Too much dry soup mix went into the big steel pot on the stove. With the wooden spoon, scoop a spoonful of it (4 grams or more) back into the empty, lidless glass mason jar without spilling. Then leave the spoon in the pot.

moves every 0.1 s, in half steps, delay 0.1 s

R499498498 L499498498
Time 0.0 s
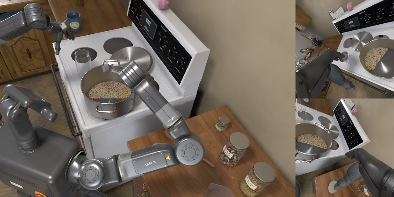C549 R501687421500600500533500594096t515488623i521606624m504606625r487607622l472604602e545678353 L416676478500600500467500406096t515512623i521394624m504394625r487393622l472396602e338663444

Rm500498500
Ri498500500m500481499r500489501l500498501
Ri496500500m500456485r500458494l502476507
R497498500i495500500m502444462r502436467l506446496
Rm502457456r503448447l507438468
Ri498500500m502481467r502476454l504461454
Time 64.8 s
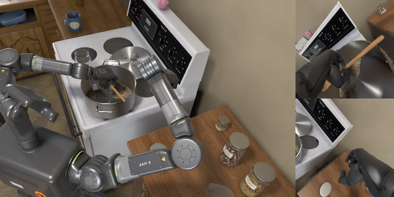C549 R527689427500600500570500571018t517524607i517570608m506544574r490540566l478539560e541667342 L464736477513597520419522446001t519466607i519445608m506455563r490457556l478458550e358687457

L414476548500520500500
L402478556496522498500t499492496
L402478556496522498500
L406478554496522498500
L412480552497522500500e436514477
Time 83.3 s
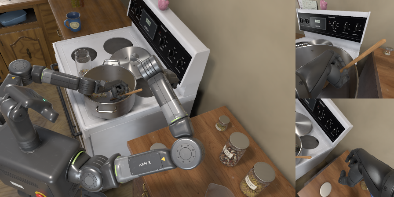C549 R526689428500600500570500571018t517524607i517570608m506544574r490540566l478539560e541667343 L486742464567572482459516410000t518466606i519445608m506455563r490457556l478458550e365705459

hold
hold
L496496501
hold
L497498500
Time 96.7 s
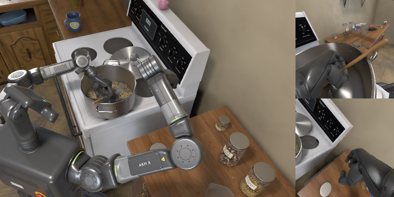C549 R526689428500600500570500571018t517524607i517570608m506544574r490540566l478539560e541667343 L459748462512584447402520509000t518465606i520445607m506455563r490457556l478458550e361720458

L507518540513500498500
L506518542513500498500
L506518542513500498500
L505516538510500497500
L504512529507498500500
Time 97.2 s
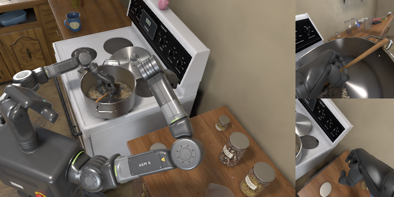C549 R526689428500600500570500571018t517524607i517570608m506544574r490540566l478539560e541667343 L461752473514589458403521512000t519465605i520445607m506455563r490457556l478458550e367720457

L501510522506498501500
L499508516504500499500
hold
hold
hold
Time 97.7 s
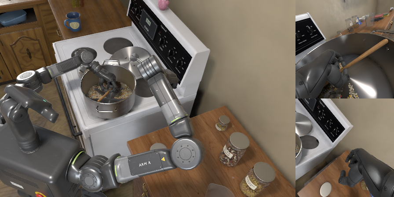C549 R526689428500600500570500571018t517524607i517570608m506544574r490540566l478539560e541667343 L463754478515591461403521513000t519465606i520445607m506455563r490457556l478458550e371720457

hold
L497494500503500500500
L495486496504500499500
L495470489513500498500
L493456483521498495500
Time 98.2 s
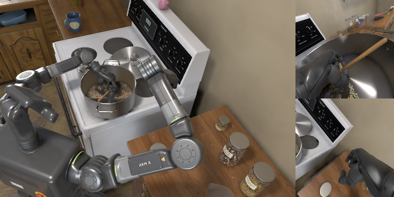C549 R527689428500600500570500571018t517524607i517570608m506544574r490540566l478539560e541667343 L462753478515592463403521513000t519465606i520445607m506455563r490457556l478458550e370719457

L491446477529500492500
L491444477533500491500
L494446482536500491500
L493450488536500491500e461462501
L483454497530496493500
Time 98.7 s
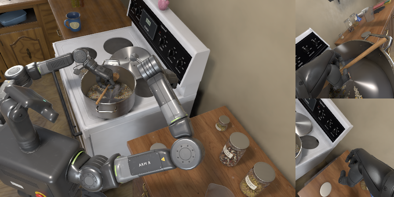C549 R526689428500600500570500571018t517524607i517570608m506544574r490540566l478539560e541667343 L461741475521597489405523519000t519465606i520445607m506455563r490457556l478458550e358713459

L468458511522490494500
L446466532512478496500
L427474549502470499500
L414476558497466500500
L412478559496466501500e438482483
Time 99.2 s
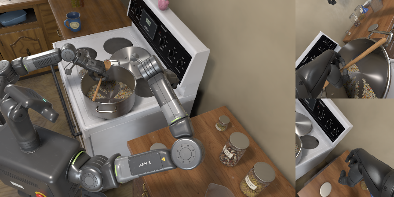C549 R526689428500600500570500571018t517524607i517570608m506544574r490540566l478539560e541667343 L451731481525597509403524509000t519465606i520445607m506455563r490457556l478458550e344706457

L415478560497466500500e439480480
L420478556497466500500
L436482544498472501500
L455484530498482501500
L478494514498492501500
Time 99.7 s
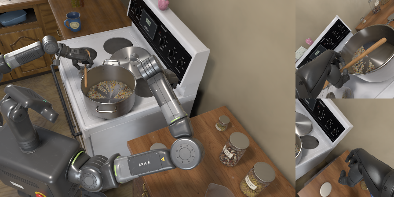C549 R526689428500600500570500571018t517524607i517570608m506544574r490540566l478539560e541667343 L430726497522597513405524479000t519465606i520445607m506455563r490457556l478458550e329702452

hold
L499498498
hold
hold
hold
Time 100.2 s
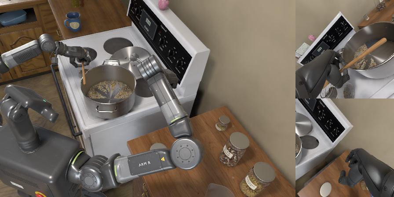C549 R526689428500600500570500571018t517524607i517570608m506544574r490540566l478539560e541667343 L427726499521597513406523475000t519465606i520445607m506455563r490457556l478458550e328702452

hold
hold
hold
hold
L498492501495498496500
L498486504487498492500
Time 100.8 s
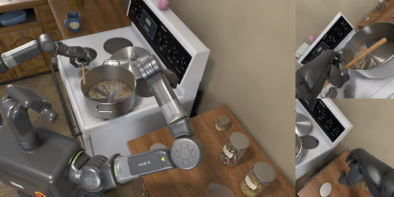C549 R526689428500600500570500571018t517524607i517570608m506544574r490540566l478539560e541667343 L427726499521597513406523475000t519465606i520445607m506455563r490457556l478458550e328702452

L496480508477498489500
L495476511469498485500
L494476512467498485500
L494476512468498484500
L495474514468498484500
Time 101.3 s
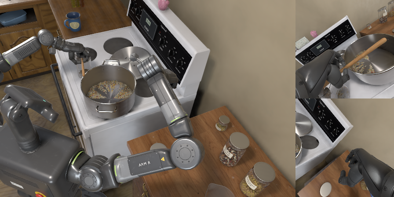C549 R526689428500600500570500571018t517524607i517570608m506544574r490540566l478539560e541667343 L427721500531595492409527468000t519465606i520445607m506455563r490457556l478458550e331704453

L495476514468496484500
L494476519470492482500
L492476523471490481500
L492478526471490481500e512502503
L492478526471490481500
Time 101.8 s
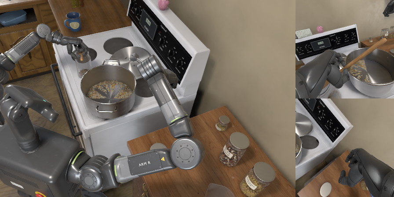C549 R526689428500600500570500571018t517524607i517570608m506544574r490540566l478539560e541667343 L426714505547583468416530455000t519465606i520445607m506455563r490457556l478458550e336706455

L493476528471488481500
L492478526471488481500
L493478525473490480500
L493480525474490482500
L494484519477490485500
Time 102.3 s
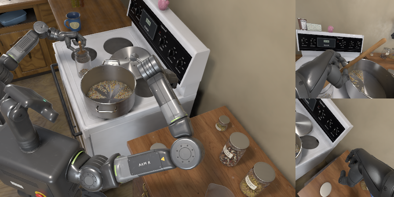C549 R526689428500600500570500571018t517524607i517570608m506544574r490540566l478539560e541667343 L425708512563562454426530439000t519465606i520445607m506455563r490457556l478458550e339708456

L495486514485494489500
L498492507492496493500
hold
L498498497500500500500
hold
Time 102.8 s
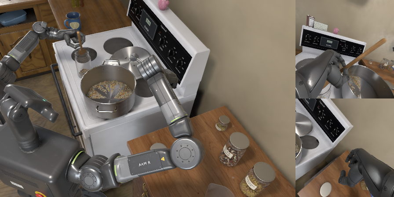C549 R526689428500600500570500571018t517524607i517570608m506544574r490540566l478539560e541667343 L425705515571550450432528432000t519465606i520445607m506455563r490457556l478458550e341709456

hold
L502478489505504504500
L508460474510508507500
L523456451517512513500
L539470435519514516500e490470497
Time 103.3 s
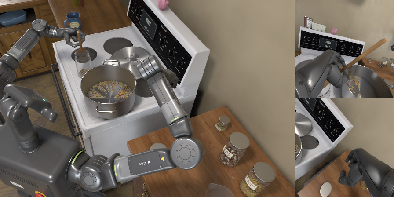C549 R526689428500600500570500571018t517524607i517570608m506544574r490540566l478539560e541667343 L426701513568554450430529435000t519465606i520445607m506455563r490457556l478458550e341706456

L553484424519514516500
L560502419519514516500
L565510416519514516500
L566512417518514514500
L569514418517512513500e518480504
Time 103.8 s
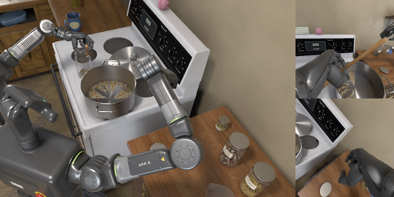C549 R526689428500600500570500571018t517524607i517570608m506544574r490540566l478539560e541667343 L439700493552571453418527450000t519465606i520445607m506455563r490457556l478458550e340701456

L567520419515510511500
L567522422514508509500
L566526424511508509500
L563530430509508509500
L556538437508506507500e536492506
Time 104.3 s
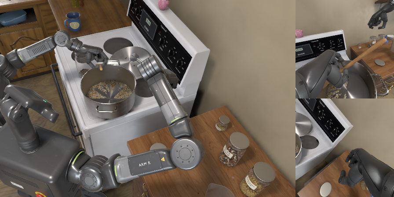C549 R526689428500600500570500571018t517524607i517570608m506544574r490540566l478539560e541667343 L457706473540582459411524461000t519465606i520445607m506455563r490457556l478458550e347698457

L535560462507504502500e517506503
L513580488506502501500e504532502
L498594507e493548500
L492600513
L493596515
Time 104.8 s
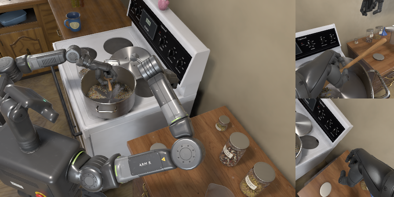C549 R526689428500600500570500571018t517524607i517570608m506544574r490540566l478539560e541667343 L466725465536586462409523466000t519465606i520445607m506455563r490457556l478458550e351703458

L495590511503500500500
L496572508
L496554508
L496538505e502516499
L495524504
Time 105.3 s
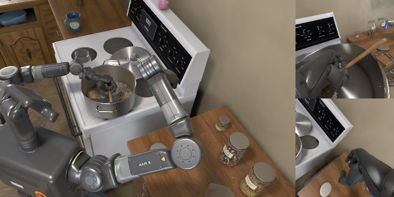C549 R527689428500600500570500571018t517524607i517570608m506544574r490540566l478539560e541667343 L465747468536586463409523466000t519465606i520445607m506455563r490457556l478458550e351715457

L497510502
hold
hold
hold
Lt501496498i501505497
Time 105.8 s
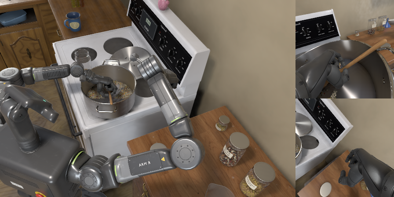C549 R526689428500600500570500571018t517524607i517570608m506544574r490540566l478539560e541667343 L465750469536586463409523466000t519465606i520445607m506455563r490457556l478458550e351717457

Lt500499500i500501500
Lt500501500i500499500
Lt500502500i500498500
Lt500503500i500498499
Lt500503500i500498500
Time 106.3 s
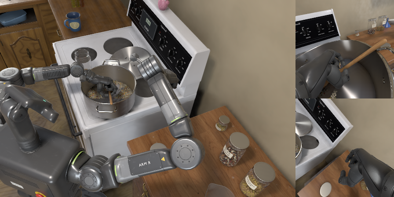C549 R526689428500600500570500571018t517524607i517570608m506544574r490540566l478539560e541667343 L465750469535586463409523466003t519467606i520443608m506455563r490457556l478458550e351717457

Lt499508502i499490500m500501504r500501502l500501501
Lt499509501i498488500m500500506r500501504l501502505
Lt499506501m500500506r500503505l500502504
Lt499502499i498496500m500500506r500501506l501501506
Lm500500505
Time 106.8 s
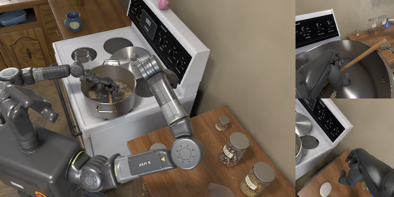C549 R526689428500600500570500571018t517524607i517570608m506544574r490540566l478539560e541667343 L465751469535586463409523466018t518476607i518431607m506456569r490459560l478460554e351717457

Lm500501504r500499503l501500504
Lm500500503r500500502
Lr500500502
hold
Lr500501501
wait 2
L496494501
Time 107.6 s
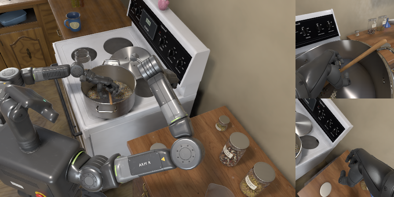C549 R526689428500600500570500571018t517524607i517570608m506544574r490540566l478539560e541667343 L465751469536586463409523466018t517476606i517431607m506456574r490460566l479461559e351717457

L492486503
L488476507
L484466512
L485452511
L492434506
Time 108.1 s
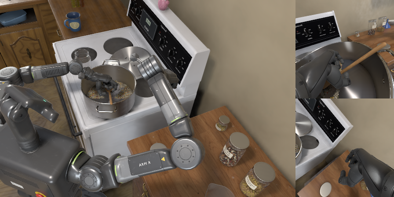C549 R526689428500600500570500571018t517524607i517570608m506544574r490540566l478539560e541667343 L463746471535586463409523466018t517476606i517431607m506456574r490460566l479461559e350715457

L498418497
L504406492e508446504
L507400490
L507398490
L505410489
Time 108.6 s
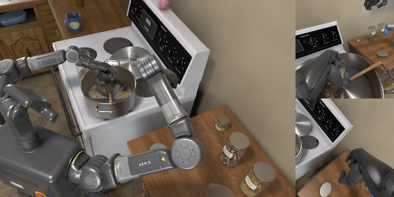C549 R526689428500600500570500571018t517524607i517570608m506544574r490540566l478539560e541667343 L464725471536586463409523466018t517476606i517431607m506456574r490460566l479461559e351704458

L504426492
L501452494
L499478496
hold
hold
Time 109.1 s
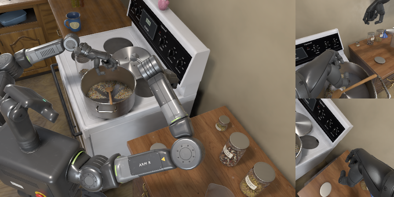C549 R527689428500600500570500571018t517524607i517570608m506544574r490540566l478539560e541667343 L465709469535586463409523466018t517476606i517431607m506456574r490460566l479461559e354696458

hold
hold
hold
L494498499
hold
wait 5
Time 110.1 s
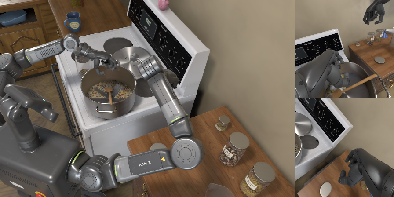C549 R526689428500600500570500571018t517524607i517570608m506544574r490540566l478539560e541667343 L465709469536586463409523466018t517476606i517431607m506456574r490460566l479461559e354696458

hold
hold
hold
hold
hold
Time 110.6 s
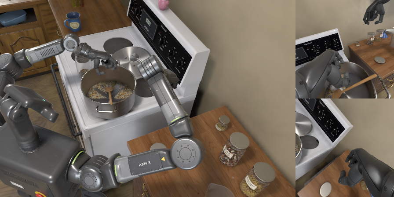C549 R526689428500600500570500571018t517524607i517570608m506544574r490540566l478539560e541667343 L465709469535586463409523466018t517476606i517431607m506456574r490460566l479461559e354696458

hold
hold
hold
hold
hold
hold
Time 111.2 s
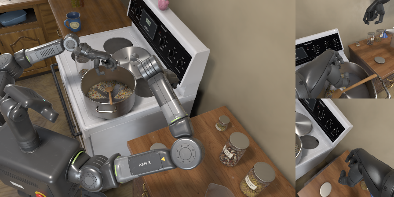C549 R526689428500600500570500571018t517524607i517570608m506544574r490540566l478539560e541667343 L465709469535586463409523466018t517476606i517431607m506456574r490460566l479461559e354696458

hold
hold
hold
hold
hold
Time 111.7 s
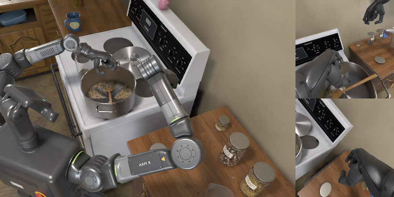C549 R526689428500600500570500571018t517524607i517570608m506544574r490540566l478539560e541667343 L465709469535586463409523466018t517476606i517431607m506456574r490460566l479461559e354696458

done
